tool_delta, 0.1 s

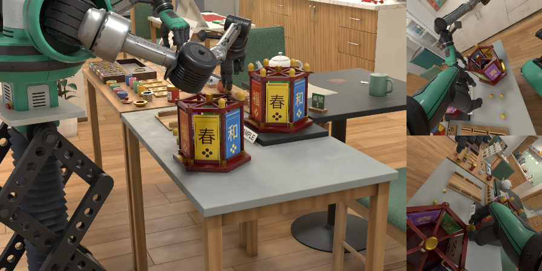R 65 416 1735, 0 100 0, -11 0 99, 13, tips 16 31 124, 24 59 125, 7 59 125, -10 43 56, -22 42 51. L -108 331 1854, -1 100 0, -65 0 76, 20, tips 15 -23 124, 15 -71 126, 6 -44 74, -10 -41 66, -22 -39 60. Base. Camera 1398, -1 32 95, 100 3 0

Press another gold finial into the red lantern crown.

R500500501500500500487t502511497i499494498m499496498r499499500l501500501 L500500500500500500501t500500500i500500500m500500500r500500499l500500500
